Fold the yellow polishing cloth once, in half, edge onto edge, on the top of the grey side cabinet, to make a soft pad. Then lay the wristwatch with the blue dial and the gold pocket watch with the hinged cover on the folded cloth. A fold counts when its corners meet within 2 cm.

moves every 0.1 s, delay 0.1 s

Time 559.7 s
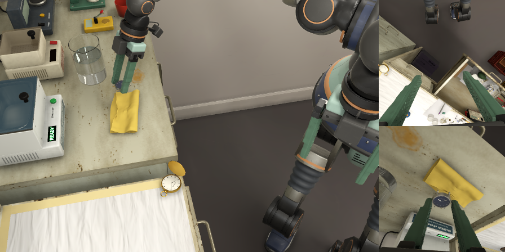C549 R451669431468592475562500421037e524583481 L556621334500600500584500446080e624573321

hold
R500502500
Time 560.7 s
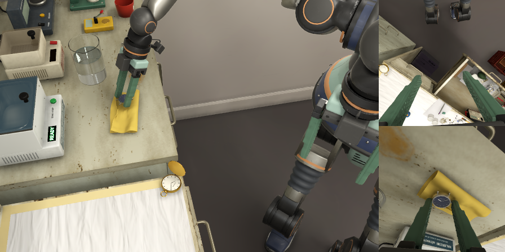C549 R451683431468591475562500421037e519588479 L556621334500600500584500446080e624573321

R500504500
R500502500500500500514
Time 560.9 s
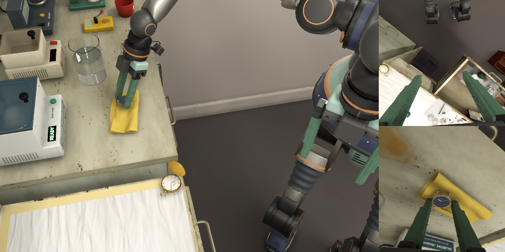C549 R451684431468591475562500421037e519588479 L556621334500600500584500446080e624573321

hold
R500500500
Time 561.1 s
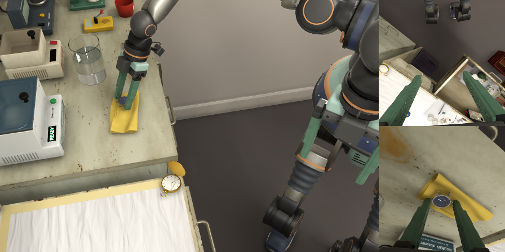C549 R451684431468591475562500421051e519589479 L556621334500600500584500446080e624573321

hold
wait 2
R500494500
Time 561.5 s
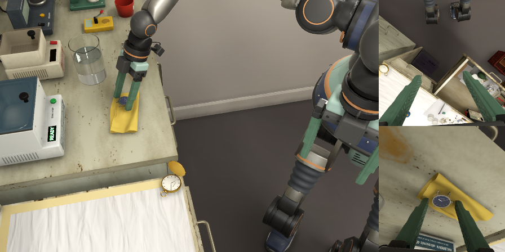C549 R451684431468591475562500421051e519589479 L556621334500600500584500446080e624573321

R500486500
R501475499
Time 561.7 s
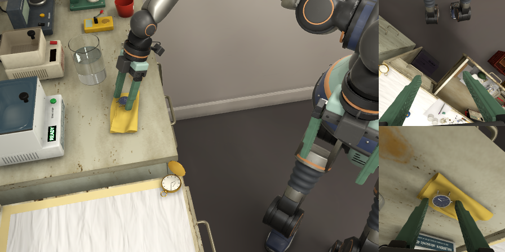C549 R451682431468591475562500421051e520587479 L556621334500600500584500446080e624573321

R502465497500499499523
R506463489501498498500
